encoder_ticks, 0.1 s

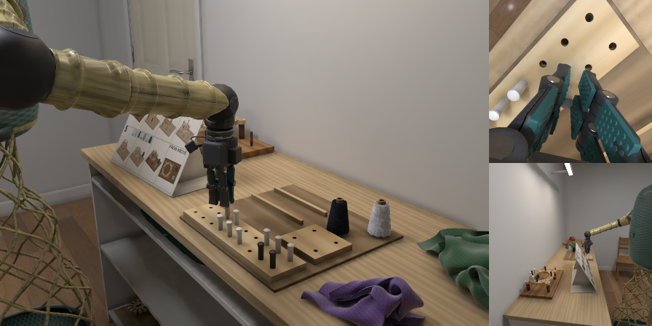R joints 125 102 34 120 -106 -76 -95, 454 -581 79, 0 1 -100, 88 48 0, 13. Torso joints 768. Base. Camera -97 -1460 521, 55 77 -33, 81 -58 -1
3473,3208,2439,3412,836,1188,967,13,768,0,0,2048

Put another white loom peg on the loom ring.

3475,3223,2477,3426,847,1148,961,7,768,0,0,2048
